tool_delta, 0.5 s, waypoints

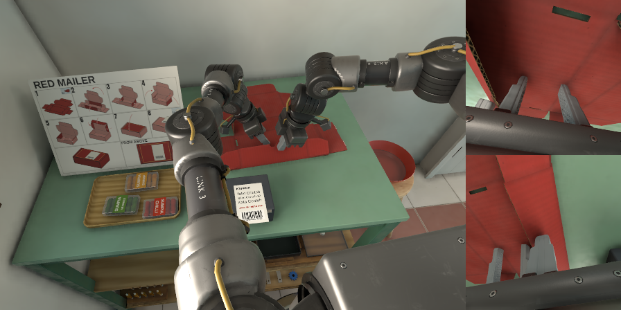R 125 660 555, -22 97 9, 14 12 -98, 0. L 76 688 626, 47 88 8, -15 -1 99, 50. Base. Camera 706, -3 78 62, 100 4 0

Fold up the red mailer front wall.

R506494528495499500500 L506500512500501500501 B500500500
